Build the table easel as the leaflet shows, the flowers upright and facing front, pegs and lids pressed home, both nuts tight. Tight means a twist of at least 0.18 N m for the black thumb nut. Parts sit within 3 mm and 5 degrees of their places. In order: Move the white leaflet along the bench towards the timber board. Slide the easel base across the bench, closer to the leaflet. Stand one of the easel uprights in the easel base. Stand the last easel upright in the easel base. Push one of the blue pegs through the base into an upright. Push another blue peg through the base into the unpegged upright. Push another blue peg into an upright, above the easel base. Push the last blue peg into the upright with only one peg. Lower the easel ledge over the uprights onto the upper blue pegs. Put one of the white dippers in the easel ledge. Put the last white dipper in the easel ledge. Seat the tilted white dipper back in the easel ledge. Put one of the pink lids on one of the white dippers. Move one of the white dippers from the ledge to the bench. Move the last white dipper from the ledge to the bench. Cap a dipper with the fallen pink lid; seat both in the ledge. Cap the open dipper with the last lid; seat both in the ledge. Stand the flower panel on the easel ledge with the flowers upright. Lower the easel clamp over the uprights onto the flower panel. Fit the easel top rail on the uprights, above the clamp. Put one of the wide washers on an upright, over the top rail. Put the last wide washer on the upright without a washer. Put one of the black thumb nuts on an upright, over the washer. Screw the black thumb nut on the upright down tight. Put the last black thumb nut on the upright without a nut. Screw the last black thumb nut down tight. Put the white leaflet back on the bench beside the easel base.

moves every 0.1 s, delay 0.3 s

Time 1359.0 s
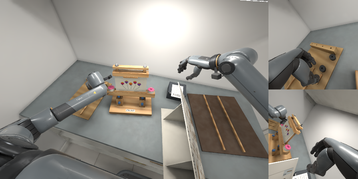C549 R567596357485597521443474578034t517522623i526572625m506573625r485572621e616580247 L437653376501600500570500429034t517479624i526428625m506428624r487460567e404598281 E517549

hold
L500502502
L501505504499500500500
L502509507
L503512509
L503514509
L502516508e507502506
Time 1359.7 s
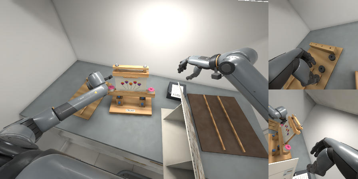C549 R567596357485597521443474578034t517522623i526572625m506573625r485572621e616580247 L437654377501600500570499429034t517479624i526428625m506428624r487460567e405598282 E517549

L501515504e504501504
L500511502
L500508500
L500505499
hold
